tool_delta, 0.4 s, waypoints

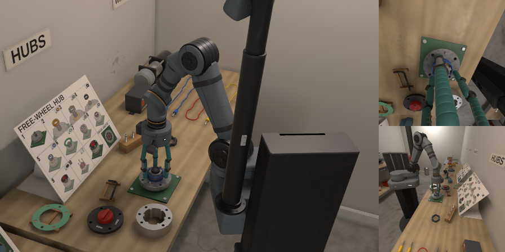R -59 947 1143, 0 100 0, 82 0 57, 68. Base. Camera 1013, 4 55 84, 100 -7 0

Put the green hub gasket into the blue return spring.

R501500364 B500500500
